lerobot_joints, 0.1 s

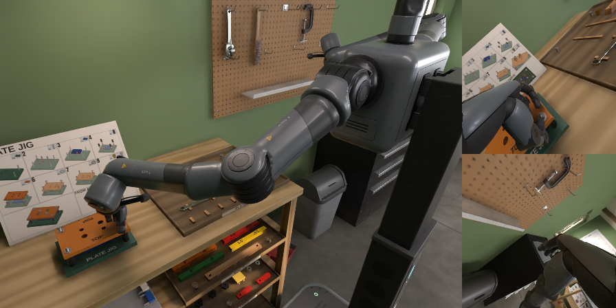R joints 50 105 -62 133 44 -97 105, 475 -470 359, -5 -36 -93, 49 -82 29, 96, tips 17 -13 122, 29 106 123, 6 107 125, -18 107 121. L joints -1 63 0 67 94 -53 -52, 464 629 78, 0 0 -100, -95 31 0, 11, tips 18 -27 108, 26 -66 109, 6 -44 75, -13 -40 66. Torso joints 845. Base. Camera -226 828 687, 64 -59 -49, -67 -74 1
{"right_j1.pos": 49.7, "right_j2.pos": 104.8, "right_j3.pos": -62.3, "right_j4.pos": 133.4, "right_j5.pos": 44.0, "right_j6.pos": -97.4, "right_j7.pos": 105.3, "right_grip.pos": 100, "right_thumb_x.pos": 16.9, "right_thumb_y.pos": -12.8, "right_thumb_z.pos": 121.9, "right_index_x.pos": 29.1, "right_index_y.pos": 106.0, "right_index_z.pos": 123.5, "right_middle_x.pos": 5.6, "right_middle_y.pos": 107.0, "right_middle_z.pos": 124.6, "right_ring_x.pos": -18.0, "right_ring_y.pos": 106.8, "right_ring_z.pos": 121.1, "left_j1.pos": -1.0, "left_j2.pos": 63.3, "left_j3.pos": 0.4, "left_j4.pos": 66.6, "left_j5.pos": 94.3, "left_j6.pos": -52.8, "left_j7.pos": -51.6, "left_grip.pos": 12, "left_thumb_x.pos": 17.9, "left_thumb_y.pos": -27.0, "left_thumb_z.pos": 107.6, "left_index_x.pos": 25.7, "left_index_y.pos": -65.7, "left_index_z.pos": 109.4, "left_middle_x.pos": 5.6, "left_middle_y.pos": -43.7, "left_middle_z.pos": 74.9, "left_ring_x.pos": -13.1, "left_ring_y.pos": -40.0, "left_ring_z.pos": 66.2, "t1.pos": 844.6, "forward.pos": 0.0, "left.pos": 0.0, "turn_left.pos": 0.0}

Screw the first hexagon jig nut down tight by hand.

{"right_j1.pos": 49.7, "right_j2.pos": 104.9, "right_j3.pos": -62.3, "right_j4.pos": 133.4, "right_j5.pos": 44.0, "right_j6.pos": -97.4, "right_j7.pos": 105.3, "right_grip.pos": 100, "right_thumb_x.pos": 16.8, "right_thumb_y.pos": -12.7, "right_thumb_z.pos": 121.9, "right_index_x.pos": 29.1, "right_index_y.pos": 105.9, "right_index_z.pos": 123.5, "right_middle_x.pos": 5.6, "right_middle_y.pos": 107.0, "right_middle_z.pos": 124.6, "right_ring_x.pos": -18.0, "right_ring_y.pos": 106.8, "right_ring_z.pos": 121.1, "left_j1.pos": -5.2, "left_j2.pos": 64.5, "left_j3.pos": -0.4, "left_j4.pos": 72.6, "left_j5.pos": 88.9, "left_j6.pos": -45.9, "left_j7.pos": -37.0, "left_grip.pos": 12, "left_thumb_x.pos": 17.8, "left_thumb_y.pos": -26.3, "left_thumb_z.pos": 107.6, "left_index_x.pos": 25.6, "left_index_y.pos": -65.9, "left_index_z.pos": 109.4, "left_middle_x.pos": 5.6, "left_middle_y.pos": -43.7, "left_middle_z.pos": 74.4, "left_ring_x.pos": -13.3, "left_ring_y.pos": -39.9, "left_ring_z.pos": 66.3, "t1.pos": 844.6, "forward.pos": 0.0, "left.pos": 0.0, "turn_left.pos": 0.0}
